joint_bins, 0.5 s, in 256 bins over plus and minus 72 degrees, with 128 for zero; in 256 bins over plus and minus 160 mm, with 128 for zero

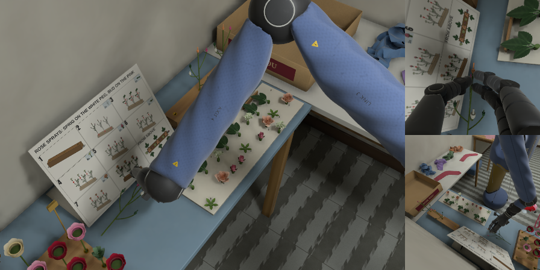R joints -41 131 4 109 -60 -16 8, 647 -768 80, 10 -61 -79, -56 62 -55, 0, tips 0 -11 176, 15 11 178, -15 10 178. Torso joints 622. Base. Camera 730 -60 1183, -22 -58 -78, -94 35 0

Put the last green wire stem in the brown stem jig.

130 128 128 128 127 129 127 0 128 128 128 128 128 128 128 128 128 128 128 128 128
